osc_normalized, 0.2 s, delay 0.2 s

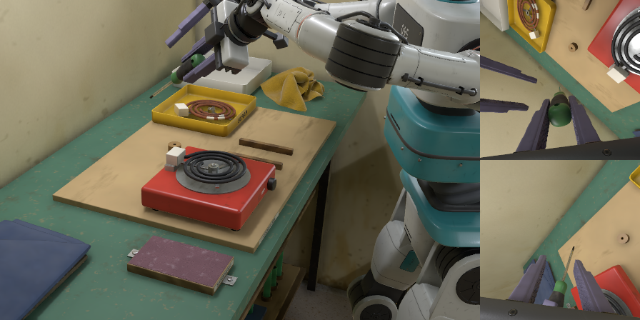R 597 -127 286, 71 23 -66, -62 -23 -75, 50. L 572 -36 279, 56 -52 -64, -12 72 -68, 32. Base. Camera 510 1202 714, -4 -89 -46, -100 2 4

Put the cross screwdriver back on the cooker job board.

[0.000, 0.000, 0.000, 0.000, 0.000, 0.000, 0.22, 0.036, -0.057, -0.010, -0.502, 0.260, 0.291, 1.00, 0.000, 0.000, 0.000]
